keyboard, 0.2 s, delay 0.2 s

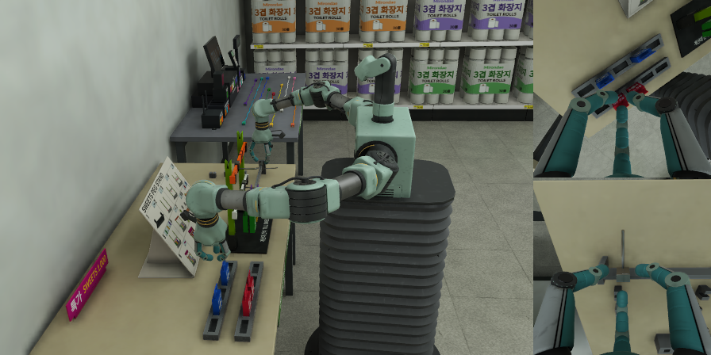R -48 957 2167, 0 100 0, -59 0 -81, 45, tips 0 -30 146, 26 15 147, -26 15 146. L -175 840 1236, 3 95 31, 10 -31 94, 16, tips 0 16 147, 14 -8 147, -14 -8 147. Base. Camera 1052, -1 44 90, 100 3 0

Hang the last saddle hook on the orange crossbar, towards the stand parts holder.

R> f7 L> x1
